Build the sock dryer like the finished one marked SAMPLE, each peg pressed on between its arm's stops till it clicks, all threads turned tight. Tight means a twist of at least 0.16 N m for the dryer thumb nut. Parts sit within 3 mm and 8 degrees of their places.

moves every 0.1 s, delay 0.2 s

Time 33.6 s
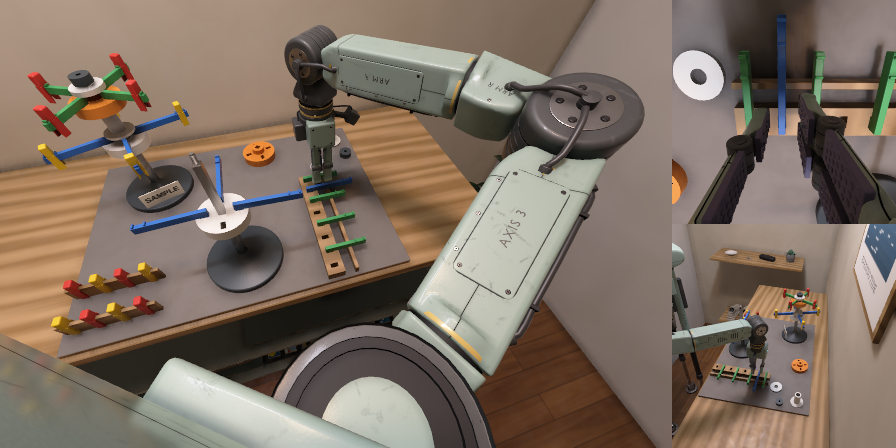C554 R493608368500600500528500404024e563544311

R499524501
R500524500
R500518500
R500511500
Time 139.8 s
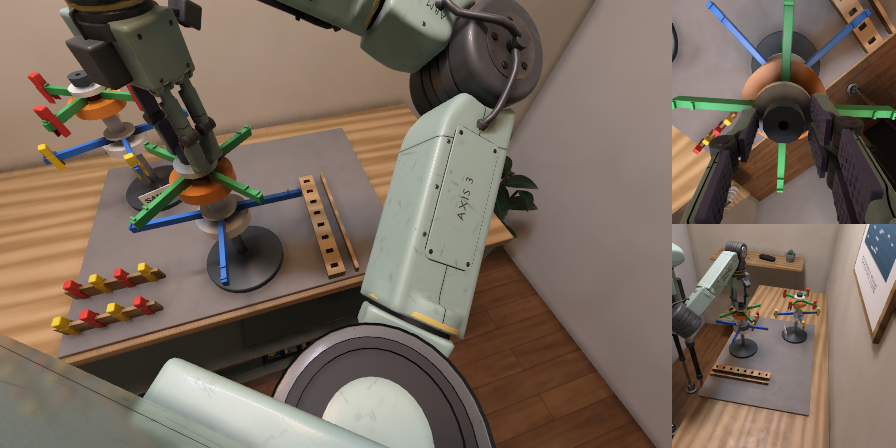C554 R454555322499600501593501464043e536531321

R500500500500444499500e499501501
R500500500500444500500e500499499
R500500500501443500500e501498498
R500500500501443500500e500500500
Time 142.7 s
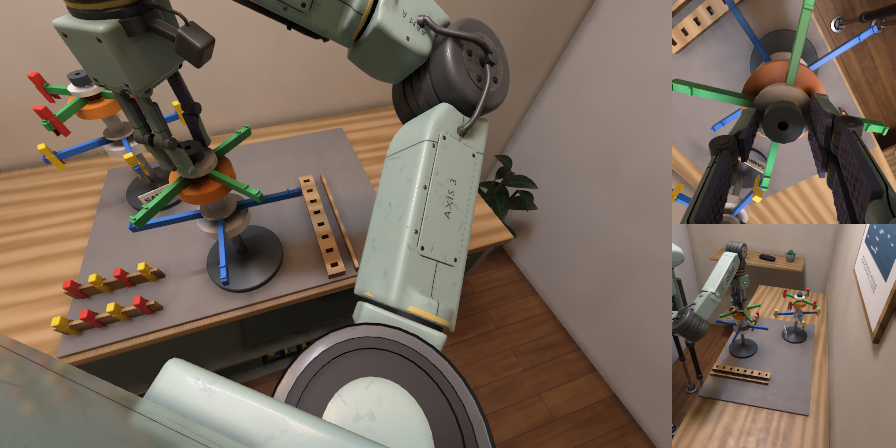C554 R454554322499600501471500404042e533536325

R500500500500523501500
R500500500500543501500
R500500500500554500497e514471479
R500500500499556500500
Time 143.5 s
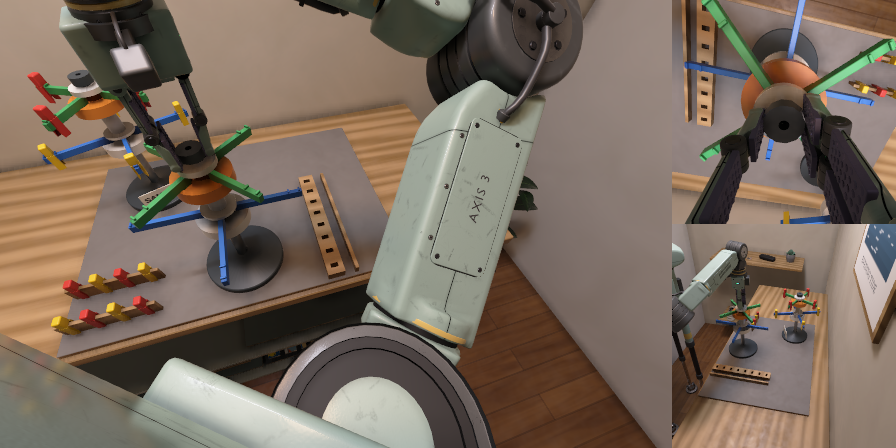C554 R454555322499600501407500462031e539525316

R500500499500558501500e501498498
R500500499499557501500e500500500
R500500499499556501500e500501501
R500500499499556501500e501499499
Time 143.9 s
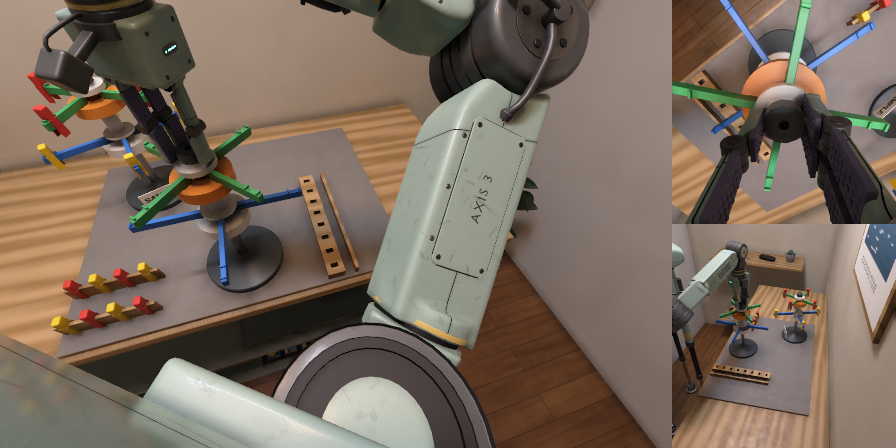C554 R454555322499600501409499541031e539524316

R500500499500557501500e500502501
R500500500499558501500e499502502
R500500500499556501500e499503502
R500500500499556501500e499501501
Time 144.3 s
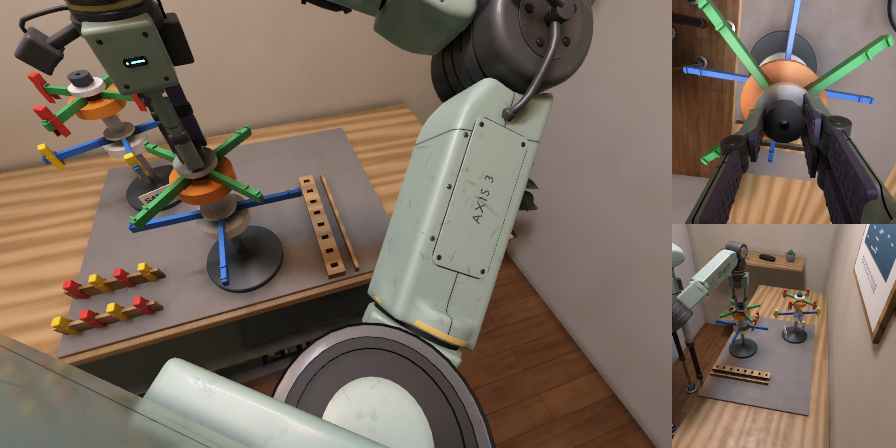C554 R454555322499600501475498597031e539525316

R499500500499556500500e500499499
R499500500499556500500e500497498
R500500500500557501500e500500500
R500500500500556501500e501501501
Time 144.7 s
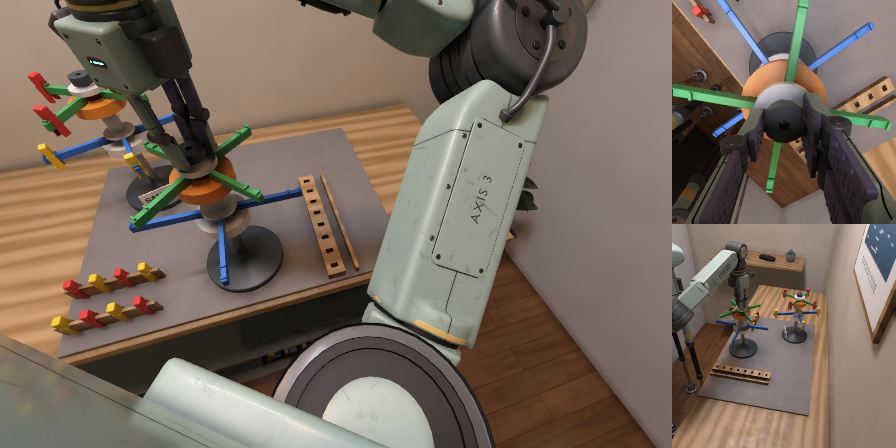C554 R454555322499600501542500591031e539525316

R500500500499558501500e500504503
R500500500499558501500e500501501
R500500500499556501500e500500499
R500500500500556501500e501501500
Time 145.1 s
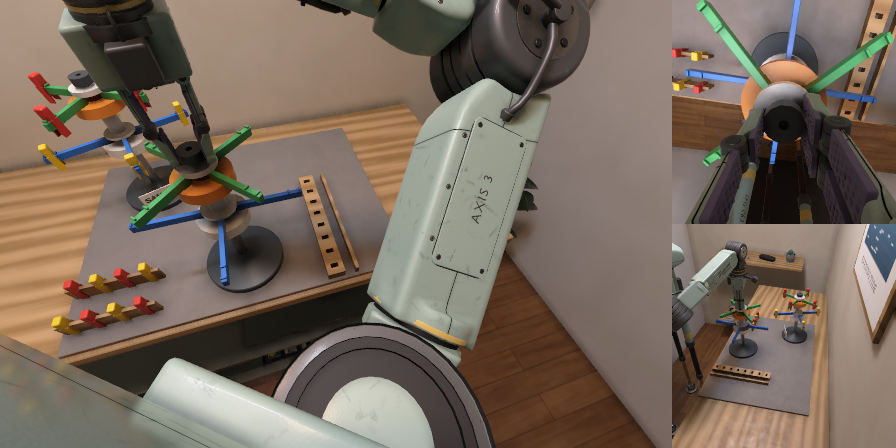C554 R454555322499600501597500523031e539525316

R500500500500557501500e500501500
R500500500499556501500e501498499
R500500500499557501500e502497497
R500500500500553501500e504490491
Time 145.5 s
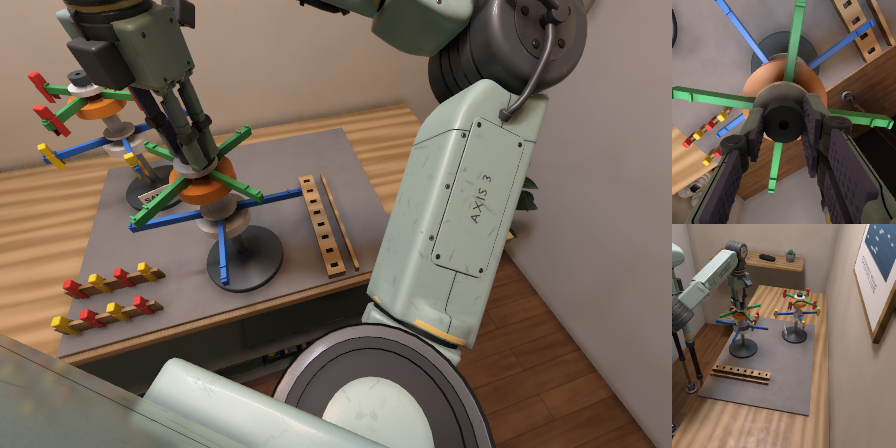C554 R454555322500600501589501455031e539525316

R500500500500535500500
R500500500500514500500
hold
hold
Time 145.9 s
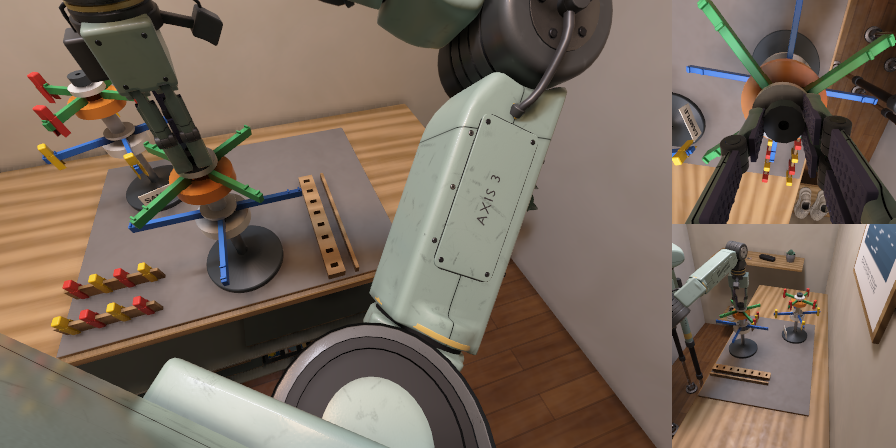C554 R454555322499600501541501409031e540521313

R500500500500499500512
hold
hold
R500500500500496500500
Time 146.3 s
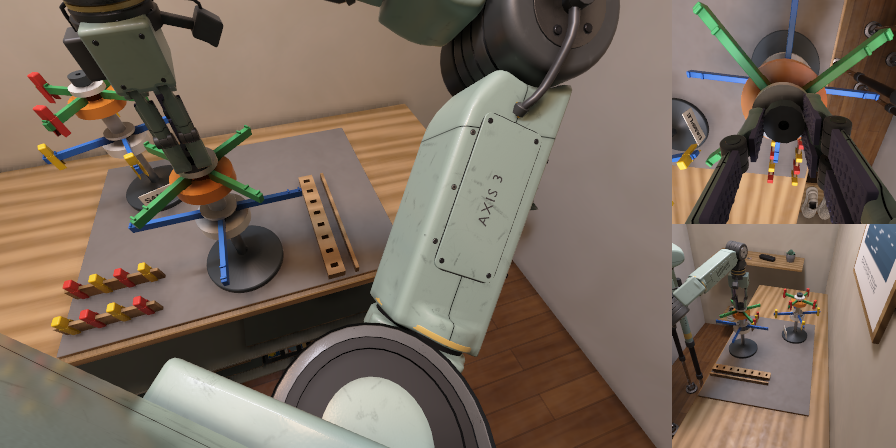C554 R454555322499600501539501408033e540521313

R500500500500477500500
R500500500500457500500e493524520
R500501500500446500500
R500501500501443500500
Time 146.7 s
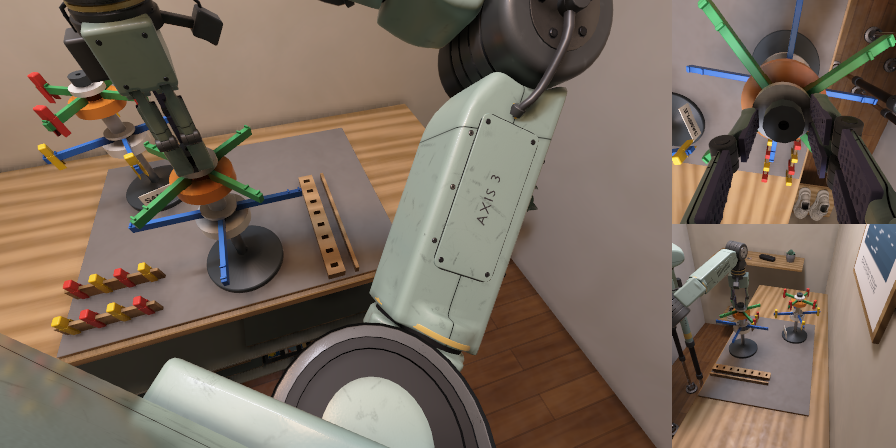C554 R454555322499600501550501413043e539523315

R500500500501443499500e491518513
R500500500501443499500e495507505
R500500500501443499500e498501501
R500500499501444500500e500501501
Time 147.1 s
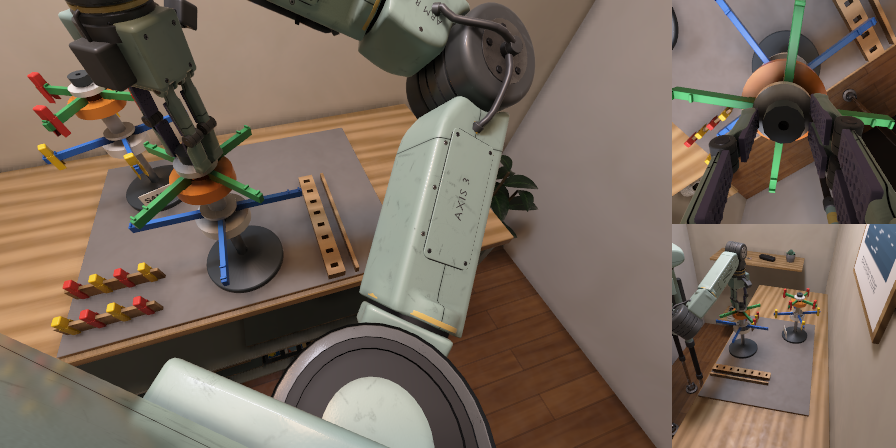C554 R454555322499600501599501483043e535533323

R500500500500444499500e500499500
R500500500500442499500e500498499
R500500500500443499500e500500500
R500500500501443500500e500502501
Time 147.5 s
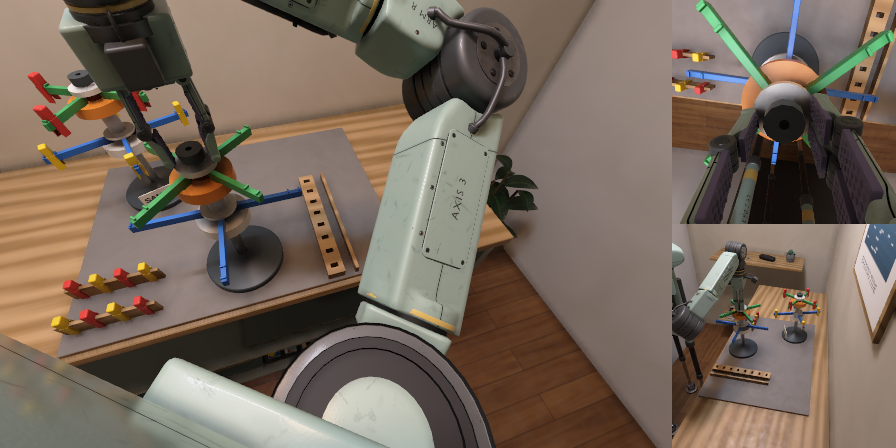C554 R454555322499600501587500550043e535534323

R500500500501443500500e501499499
R500500500501443500500e501498499
R500500500500443499500e500500500
R500500500500443499500e499501501
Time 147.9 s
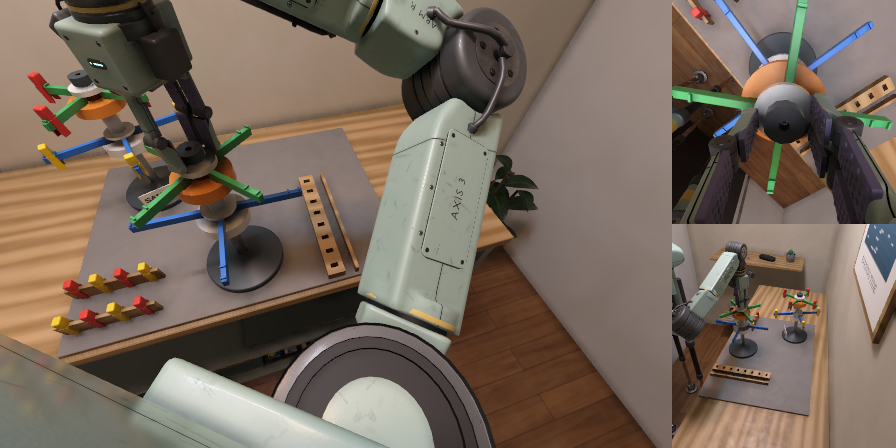C554 R454555322499600501525499597043e535534323

R500500500500444499500e500499499
R500499500501443500500e501498499
R500500500501443500500e500501500
R500500500500444500500e499502501
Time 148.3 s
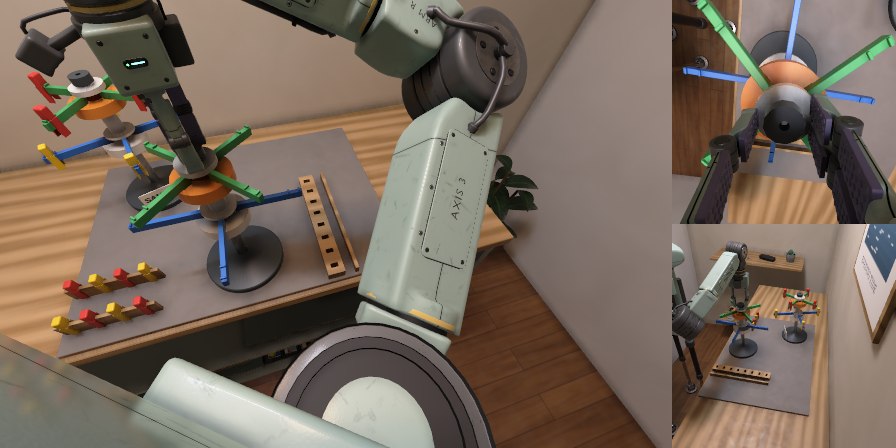C554 R454555322499600501448499585043e535534323

R500500500500444499500e500500500
R500500500501443499500e500497499
R500500500501444499500e500500500
R500500500501443500500e499502501
